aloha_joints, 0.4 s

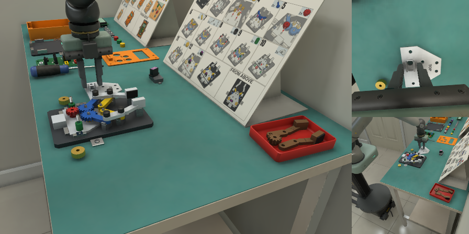R joints -26 44 13 85 -11 53 -48, 530 336 27, 0 0 -100, 100 0 0, 28. Torso joints 489. Camera 410 -401 363, 38 77 -52, 90 -43 3
[-0.449, 0.762, 0.231, 1.483, -0.199, 0.919, -0.829, 0.25, 0.489]

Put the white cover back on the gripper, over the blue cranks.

[-0.451, 0.773, 0.229, 1.488, -0.202, 0.902, -0.827, 0.25, 0.489]
